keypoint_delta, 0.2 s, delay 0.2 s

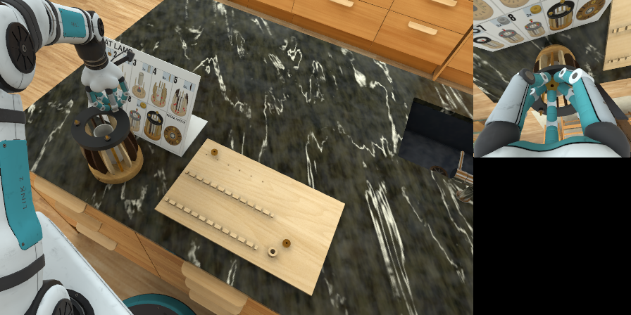R -322 716 652, 0 100 -1, -10 -1 -100, 19, tips 0 -17 147, 17 -5 146, 10 14 147, -11 14 147, -17 -6 147. Base. Camera 954, 6 83 55, 100 -7 0

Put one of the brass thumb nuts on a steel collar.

R500503500499499485502500514t500508496i490504495m493491495r508491494l511503494 B500500500
